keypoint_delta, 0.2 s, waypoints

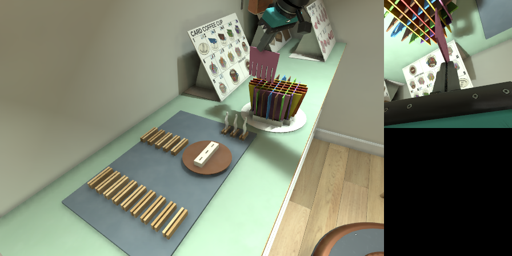R 207 212 728, -29 87 40, -81 0 -59, 2. Camera 462, -3 57 82, 100 5 0

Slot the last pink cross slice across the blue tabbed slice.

R557500535474499482487499481
